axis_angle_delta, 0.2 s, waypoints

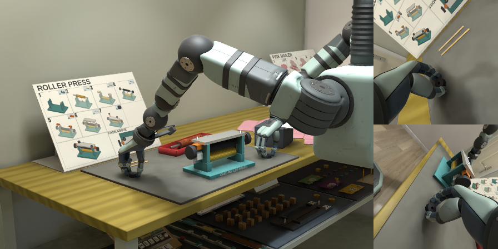R 441 -193 22, 1 1 -100, 29 96 1, 22, tips 12 21 105, 20 56 105, 6 56 106, -9 34 55. L 646 221 21, -1 0 -100, -99 -17 1, 22, tips 13 -22 105, 20 -57 106, 5 -56 105, -8 -34 56. Base. Camera -460 1219 493, 65 -73 -22, -75 -66 -2

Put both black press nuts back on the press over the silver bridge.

right position: 0.0 0.0 0.0; gripper: 0.5; thumb: 0.1 0.6 -0.2; index: 0.0 -0.2 -0.1; middle: 0.0 -0.3 -0.2; ring: 0.0 0.0 -0.1
left position: -0.1 0.0 -0.1; rotation: 0.10 0.99 -0.11 0.2; gripper: 0.5; thumb: 0.0 -0.4 0.0; index: 0.0 0.5 0.0; middle: 0.0 0.2 -0.1; ring: 0.0 0.0 -0.1
base: 0.0 0.0 0.0
